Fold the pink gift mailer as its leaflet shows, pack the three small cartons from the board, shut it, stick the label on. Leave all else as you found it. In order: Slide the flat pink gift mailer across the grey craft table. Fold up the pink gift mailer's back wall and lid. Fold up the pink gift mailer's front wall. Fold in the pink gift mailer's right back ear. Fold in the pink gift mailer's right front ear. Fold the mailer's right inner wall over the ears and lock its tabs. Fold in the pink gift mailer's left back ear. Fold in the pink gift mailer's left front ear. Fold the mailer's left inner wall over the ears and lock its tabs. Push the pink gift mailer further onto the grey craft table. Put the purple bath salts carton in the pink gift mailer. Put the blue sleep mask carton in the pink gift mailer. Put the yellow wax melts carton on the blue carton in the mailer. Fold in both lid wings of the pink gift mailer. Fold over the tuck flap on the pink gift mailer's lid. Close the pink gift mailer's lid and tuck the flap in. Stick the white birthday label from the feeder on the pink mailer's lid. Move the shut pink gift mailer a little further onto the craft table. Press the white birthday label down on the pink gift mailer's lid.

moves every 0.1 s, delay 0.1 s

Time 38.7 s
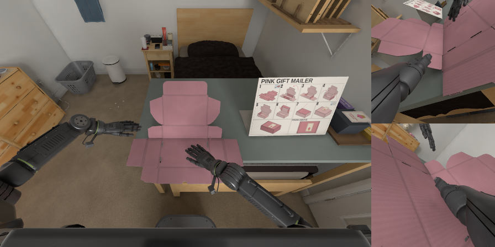C552 R514653311476594524436466569020t547587562i522618584m504622593r486621583l466604570e596613234 L426644339513599507409515461025t547413562i523379581m504372585r485378582l466397572e382583259 E500552

R494476455511487513500m500505495r500501499 L565495482497508505500
R494476455511486513500i500499500m500503497r500500499 L572497491498509504500
R494477458511487512500i500504495 L574498494498509504500
R496484469508491509500 L574498495499509504500
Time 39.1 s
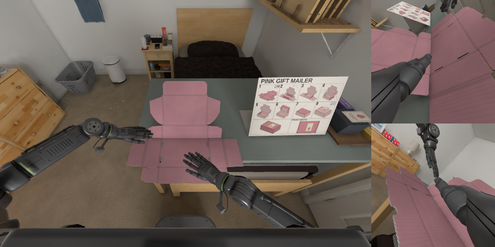C552 R511645296460586531432450554022t547587562i522616587m504628586r485622582l466604570e604606227 L446643333508600503405508469025t547413562i523379581m504372585r485378582l466397572e386587264 E500552

L574498496499509504500
L574498496499509504500
R500499497500499501500r500500501 L569498496499508504500
Ri500499500 L549498497500506503500
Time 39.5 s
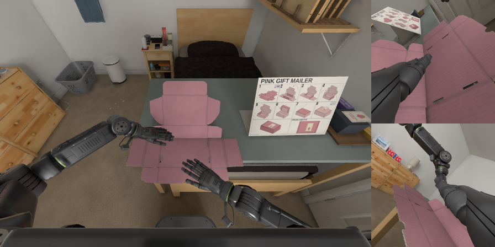C552 R510641291453582533433443547024t547587562i522618584m504629586r485622581l466604570e606604225 L467643332504600501403504477025t547413562i523379581m504372585r485378582l466397572e394592273 E500552

hold
Ri500502497r499500500
Ri501504495r500499500
hold
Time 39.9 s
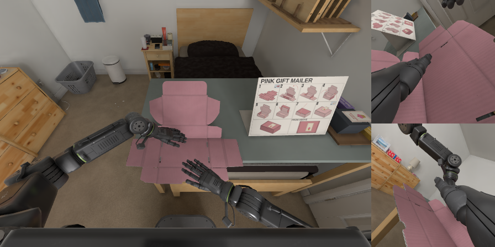C552 R510641290453582532433443547022t547587562i522616587m504629586r485622582l466604570e606603225 L479642331501600500402501482025t547413562i523379581m504372585r485378582l466397572e401595278 E500552

hold
Rr500501499
R500500500
R500501500
hold
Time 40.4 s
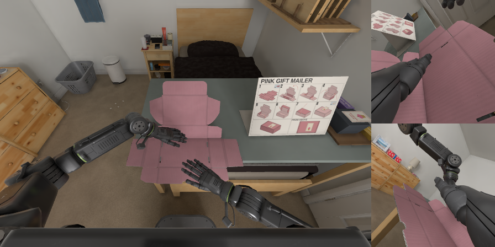C552 R510641291453582532433443547023t547587562i522618585m504629586r485622581l466604570e606603226 L479642331501600501402501482025t547413562i523379581m504372585r485378582l466397572e401595278 E500552

hold
hold
Ri500499500
Ri500502497 Lt511508505i499505505m500502503
Lt519530519i497512512m500512511r501505506l501501502
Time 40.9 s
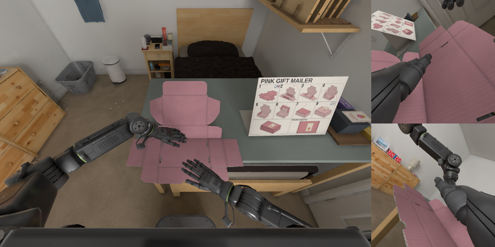C552 R510642291453582532433443547023t547587562i522618585m504629586r485622581l466604570e606603226 L479642331501600501402501482025t547413562i523379581m504372585r485378582l466397572e401595278 E500552

Lt510555534i496525520m499521515r502510510l503505506
Lt480574537i496525517m499531515r503524517l507511511
Lt454571526m500523510r503522514l508512511
Lt455548510i499510505m500516505r502516509l506508507
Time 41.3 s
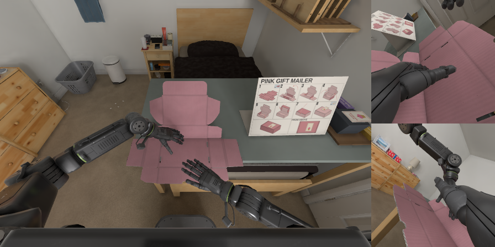C552 R510642291453582532433443547023t547587562i522618585m504629586r485622581l466604570e606603226 L479642331501600501402501482060t553473600i518404601m503398602r488394596l471404579e401595278 E500552

Lt474526500m500509502r501511504l503503503
Lt491512497l502503502
Lt494505498
hold
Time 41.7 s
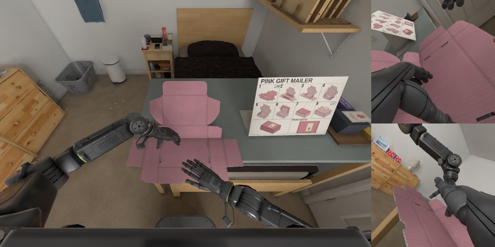C552 R510642291453582532433443547023t547587562i522618585m504629586r485622581l466604570e606603226 L479642331501600501402501482081t517509604i518410604m503409605r489408602l475410584e401595278 E500552

Rt510492505i499498502m500498502r500499501
Rt519470519i498488510m500488510r501494506l500499501
Rt510445534i496478516m500478516r502486512l503495506
Rt480426538i497477514m500468516r503481515l506492509 Ll500501501
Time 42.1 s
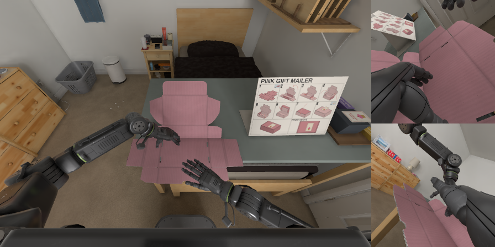C552 R510642291453582532433443547027t556579567i521614589m504626589r485620583l467604571e606603226 L479642331501600501402501482081t513510603i518411604m503410605r489409602l477411585e401595278 E500552

Rt454428526i498484508r503477514l509487511
Rt457454512m500485505r502484508l506491508
Rt474473499m500492501r501487505
Rt489489497r501494502l501498502
